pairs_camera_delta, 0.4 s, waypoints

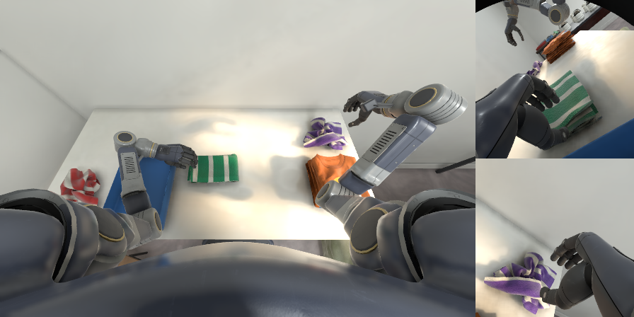R 404 -152 571, 0 33 94, 1 -94 33, 47, tips 15 16 124, 21 77 126, 4 77 125, -12 78 122, -27 80 109. L -209 32 674, 44 44 78, -90 16 41, 42, tips 15 -18 125, 21 -75 125, 4 -75 125, -13 -76 122, -27 -78 109. Base. Head 0 62. Camera 666, 0 -47 -88

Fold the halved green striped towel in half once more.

R: position x=+0 y=+0 z=+0 grip=-1 thumb thumb_x=+0 thumb_y=-1 thumb_z=+1 index index_x=+1 index_y=+0 index_z=+0 middle middle_x=+0 middle_y=-1 middle_z=+0 ring ring_x=+0 ring_y=+0 ring_z=-1 | L: position x=-18 y=-9 z=-14 rotation rx=+0.2 ry=-4.3 rz=+0.1 thumb thumb_x=+0 thumb_y=+0 thumb_z=+0 index index_x=+0 index_y=+0 index_z=+0 middle middle_x=-1 middle_y=+0 middle_z=+0 ring ring_x=+0 ring_y=+0 ring_z=+0 little little_x=+0 little_y=+0 little_z=+0 | base forward=+0 left=+0 turn_left=+0.0
